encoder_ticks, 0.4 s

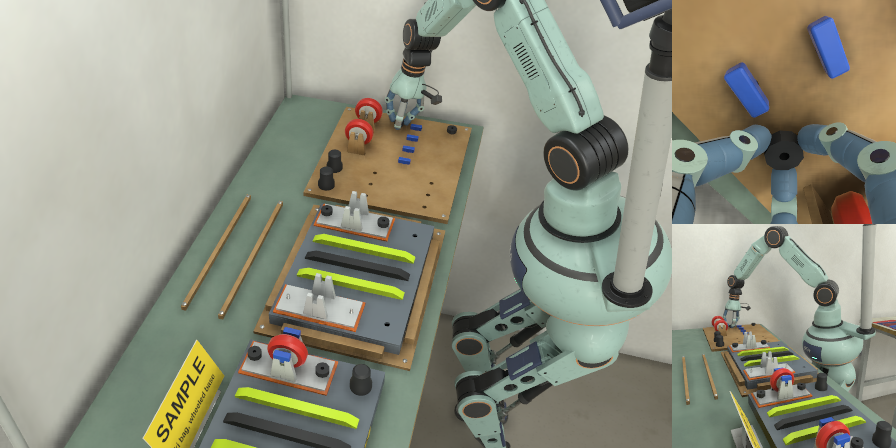R joints 53 34 101 24 37 -92, 315 -413 18, 14 0 -99, 93 35 13, 22, tips 0 -18 148, 16 10 148, -16 10 148. Torso joints 234. Base. Camera 384 1141 1074, 5 -73 -68, -100 -7 1
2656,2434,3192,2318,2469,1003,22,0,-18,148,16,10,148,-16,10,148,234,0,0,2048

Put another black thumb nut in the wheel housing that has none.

2657,2431,3193,2319,2472,1002,4,0,-2,138,-4,-3,134,4,-2,135,234,0,0,2048
